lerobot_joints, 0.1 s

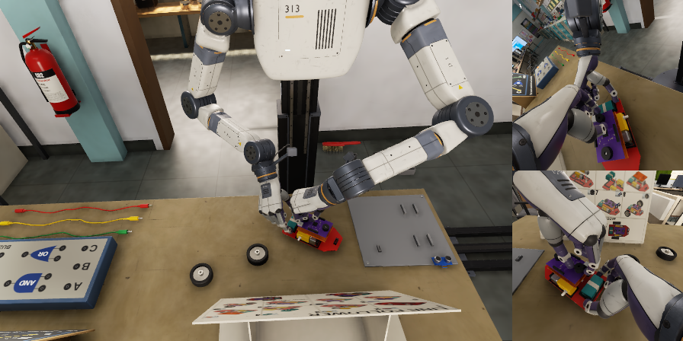R joints -15 24 -36 116 -14 -45 78, 381 -60 25, 16 51 -84, 96 -27 2, 34, tips 20 14 124, 17 82 125, 6 44 73, -10 40 65, -22 40 58. L joints 47 25 -77 93 80 -61 -53, 402 -22 68, 0 1 -100, 34 94 1, 12, tips 16 -28 124, 15 -66 125, 7 -45 67, -10 -42 59, -22 -41 53. Torso joints 838. Base. Camera 932 -108 771, -72 -5 -70, -1 100 -7
{"right_j1.pos": -14.9, "right_j2.pos": 24.1, "right_j3.pos": -36.1, "right_j4.pos": 115.6, "right_j5.pos": -13.7, "right_j6.pos": -45.1, "right_j7.pos": 77.6, "right_grip.pos": 35, "right_thumb_x.pos": 19.8, "right_thumb_y.pos": 14.2, "right_thumb_z.pos": 123.8, "right_index_x.pos": 16.5, "right_index_y.pos": 82.4, "right_index_z.pos": 125.1, "right_middle_x.pos": 6.1, "right_middle_y.pos": 43.7, "right_middle_z.pos": 73.2, "right_ring_x.pos": -9.6, "right_ring_y.pos": 40.0, "right_ring_z.pos": 65.2, "right_little_x.pos": -21.6, "right_little_y.pos": 39.7, "right_little_z.pos": 58.5, "left_j1.pos": 47.2, "left_j2.pos": 24.9, "left_j3.pos": -76.9, "left_j4.pos": 93.0, "left_j5.pos": 80.3, "left_j6.pos": -61.4, "left_j7.pos": -53.4, "left_grip.pos": 12, "left_thumb_x.pos": 16.2, "left_thumb_y.pos": -28.5, "left_thumb_z.pos": 123.8, "left_index_x.pos": 15.3, "left_index_y.pos": -65.7, "left_index_z.pos": 125.3, "left_middle_x.pos": 6.6, "left_middle_y.pos": -45.2, "left_middle_z.pos": 66.6, "left_ring_x.pos": -9.9, "left_ring_y.pos": -42.2, "left_ring_z.pos": 58.9, "left_little_x.pos": -21.6, "left_little_y.pos": -40.8, "left_little_z.pos": 53.4, "t1.pos": 837.7, "forward.pos": 0.0, "left.pos": 0.0, "turn_left.pos": 0.0}

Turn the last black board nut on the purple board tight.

{"right_j1.pos": -14.9, "right_j2.pos": 23.8, "right_j3.pos": -36.2, "right_j4.pos": 114.3, "right_j5.pos": -13.8, "right_j6.pos": -45.1, "right_j7.pos": 77.5, "right_grip.pos": 33, "right_thumb_x.pos": 15.1, "right_thumb_y.pos": 15.4, "right_thumb_z.pos": 123.9, "right_index_x.pos": 15.4, "right_index_y.pos": 79.0, "right_index_z.pos": 125.0, "right_middle_x.pos": 6.1, "right_middle_y.pos": 43.7, "right_middle_z.pos": 72.5, "right_ring_x.pos": -9.6, "right_ring_y.pos": 40.0, "right_ring_z.pos": 65.3, "right_little_x.pos": -21.5, "right_little_y.pos": 39.7, "right_little_z.pos": 58.5, "left_j1.pos": 47.3, "left_j2.pos": 24.7, "left_j3.pos": -76.8, "left_j4.pos": 92.8, "left_j5.pos": 80.5, "left_j6.pos": -61.5, "left_j7.pos": -53.5, "left_grip.pos": 7, "left_thumb_x.pos": 17.2, "left_thumb_y.pos": -33.5, "left_thumb_z.pos": 122.8, "left_index_x.pos": 16.3, "left_index_y.pos": -60.7, "left_index_z.pos": 124.3, "left_middle_x.pos": 6.6, "left_middle_y.pos": -45.2, "left_middle_z.pos": 68.6, "left_ring_x.pos": -9.9, "left_ring_y.pos": -42.2, "left_ring_z.pos": 59.6, "left_little_x.pos": -21.2, "left_little_y.pos": -40.7, "left_little_z.pos": 53.6, "t1.pos": 837.1, "forward.pos": 0.0, "left.pos": 0.1, "turn_left.pos": 0.0}
